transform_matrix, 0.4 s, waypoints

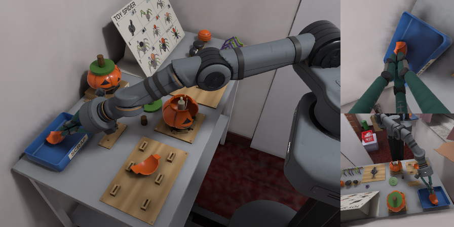R 816 201 78, 79 21 -58, -7 -90 -42, 5. Base. Camera 257 576 757, 29 -63 -72, -91 -42 0
matrix: 0.609 -0.069 0.790 0.816 -0.374 -0.903 0.209 0.201 0.699 -0.423 -0.576 0.078; gripper: 0.005
base: 0.000 0.000 0.000

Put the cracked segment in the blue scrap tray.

matrix: 0.607 -0.068 0.792 0.816 -0.374 -0.903 0.209 0.200 0.701 -0.423 -0.574 0.061; gripper: 0.000
